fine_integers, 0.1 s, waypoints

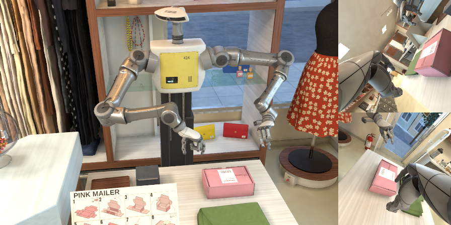R 558 16 218, 0 1 -100, 25 97 1, 46, tips 12 8 134, 16 93 135, 7 47 80, -11 43 71. L 497 401 180, 72 -2 -70, -55 60 -58, 39, tips 12 -13 134, 16 -89 135, 7 -47 80, -11 -43 72. Base. Camera 1902 -201 1118, -89 7 -45, 9 100 -3
55775,1626,21844,3898,31156,119,4602,1158,797,13415,1594,9346,13496,690,4691,7983,-1062,4336,7100,49665,40130,17994,-10627,21462,-4705,3895,1237,-1287,13431,1646,-8865,13522,663,-4740,8021,-1061,-4312,7165,0,0,0

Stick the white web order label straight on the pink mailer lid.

done
